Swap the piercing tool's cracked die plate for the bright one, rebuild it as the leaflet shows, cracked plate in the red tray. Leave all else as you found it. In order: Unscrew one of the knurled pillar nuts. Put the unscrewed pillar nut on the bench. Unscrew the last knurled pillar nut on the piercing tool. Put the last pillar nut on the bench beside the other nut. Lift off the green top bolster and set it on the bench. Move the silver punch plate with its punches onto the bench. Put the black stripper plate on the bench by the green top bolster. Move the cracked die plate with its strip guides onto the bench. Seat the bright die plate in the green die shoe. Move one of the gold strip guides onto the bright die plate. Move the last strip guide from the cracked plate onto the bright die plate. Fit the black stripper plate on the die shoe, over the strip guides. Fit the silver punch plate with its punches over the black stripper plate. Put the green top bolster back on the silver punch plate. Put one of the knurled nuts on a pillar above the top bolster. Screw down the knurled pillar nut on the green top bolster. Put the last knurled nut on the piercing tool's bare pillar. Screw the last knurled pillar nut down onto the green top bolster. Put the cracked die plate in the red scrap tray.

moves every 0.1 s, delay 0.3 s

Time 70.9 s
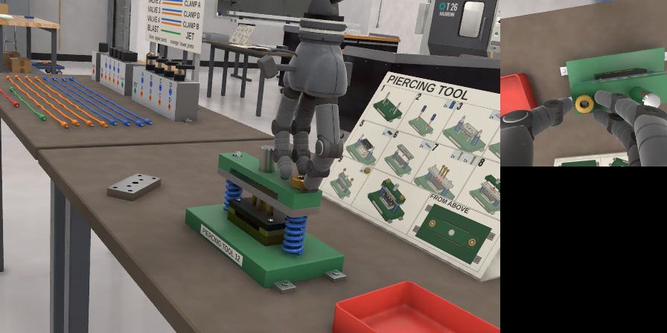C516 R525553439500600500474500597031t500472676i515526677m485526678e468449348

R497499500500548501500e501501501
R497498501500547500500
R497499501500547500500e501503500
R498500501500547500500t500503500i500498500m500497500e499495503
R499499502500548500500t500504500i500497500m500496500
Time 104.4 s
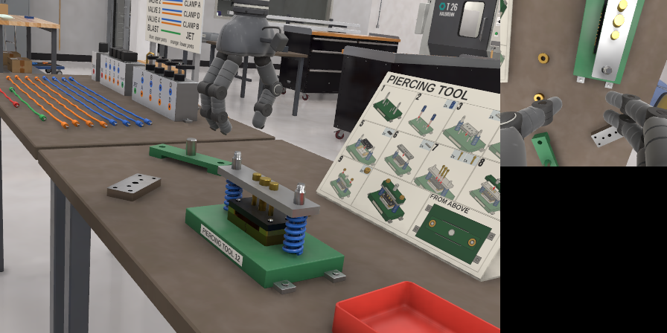C516 R502547490500600501423500437064t500456676i515542678m485542678e467431389

R515512459499504500500e502511470
R512519468499504500500e504515477
R507527479500504500500e507519486
R504530488500503500500e507518493
R501527495e508518499
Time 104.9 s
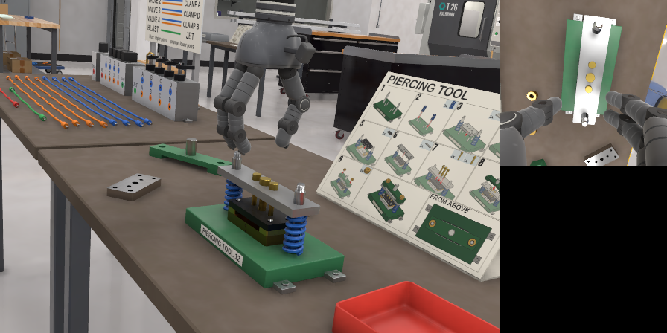C516 R511549465500600500418500443064t500456676i515542678m485542678e466433368

R499519499e506514501
R498508501500500499500
hold
R498498500
Rt500504500i500496500m500496500
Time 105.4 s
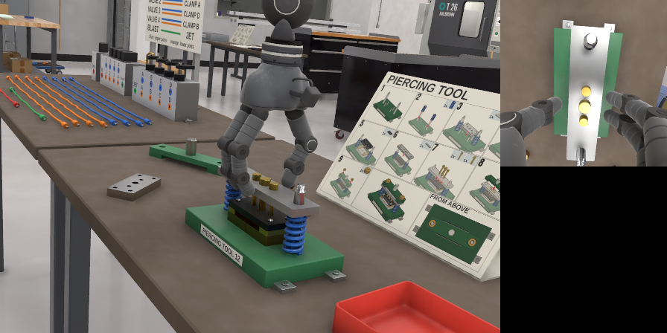C516 R514563458499600500416500446064t500456676i515542678m485542678e469440364

Rt500512500i500488500m500488500
hold
Rt500511500i500488500m500488500
Rt500501499i500499499m500499499
Rt500514496i500489497m500489497
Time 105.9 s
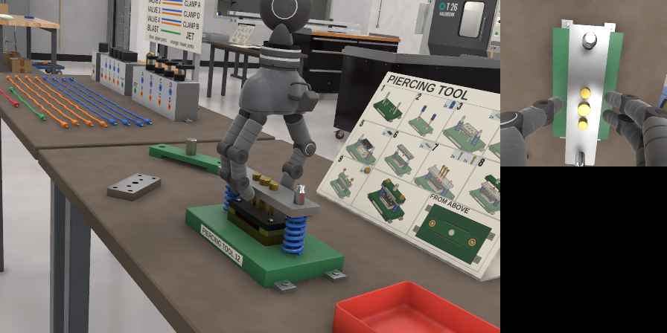C516 R514564458500600500416500447057t500460676i515539678m485539678e469441364

Rt500528489i500479493m500479493
Rt500534486i500473491m500474491
Rt500532487
Rt500534487i500470491m500471491
hold
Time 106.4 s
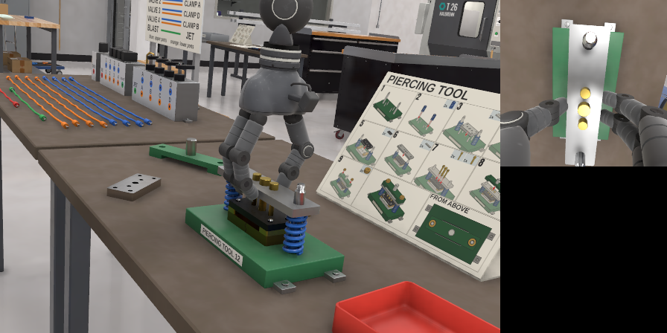C516 R514564458500600500416500446044t500467676i515534678m485533678e469441364

hold
R498489501
R498481501
R498474501
R498468501
R498467501
R499469503
R500474508
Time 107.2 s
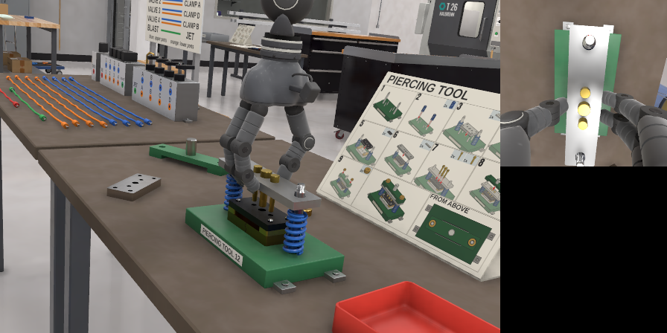C516 R513560458500600500415500447043t500467676i515533678m485533678e468439363

R502477516
R504487527e503496530
R506499538e507502541
R508510547e510509550
R509515552e510514554
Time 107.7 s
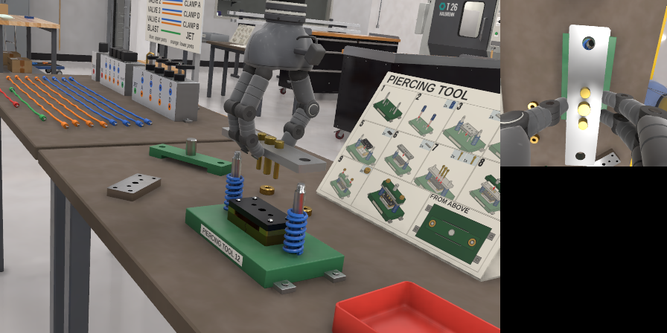C516 R514547461500600500416500446043t500467676i515533679m485533678e466433366

R510517553e509517556
R510517552e507519556
R509516553e504519557
R509518552e503523557
R508522548e502526554
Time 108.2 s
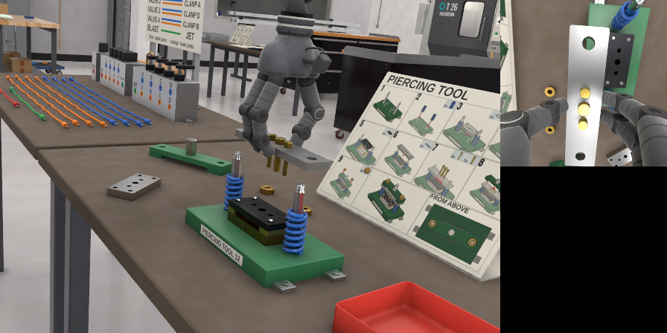C516 R520554484499600500415499447043t500467676i515533679m485533678e470437390

R507527540e502529547
R505531528e503529534
R503531515e504526522
R500525505e505522511
R499518501e504517506
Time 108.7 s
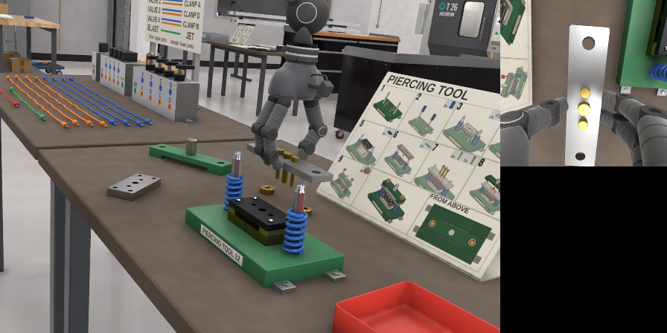C516 R526567510499600499416499446043t500467676i515533679m485533678e472448418

R499514500e504516505
R498512499e503514505
R498507500e502510505
Re500506505
hold
